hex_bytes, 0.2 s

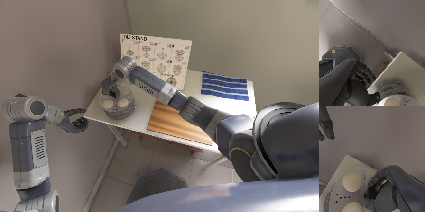R -232 556 419, 1 100 0, -90 1 44, 25, tips 15 28 124, 21 66 125, 4 69 126, -12 63 121, -28 64 109. L -338 529 283, 35 61 71, 33 -79 52, 27, tips 15 -26 125, 21 -68 125, 4 -67 125, -12 -68 122, -28 -70 109. Base. Camera 711, 0 85 53, 100 0 0

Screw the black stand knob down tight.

80180C7FE7F97FBCF2E778048297FE7FE7EC800800800800800800800800800800800800800800800800BA3800800800800800800800800800800800800800800800800800800
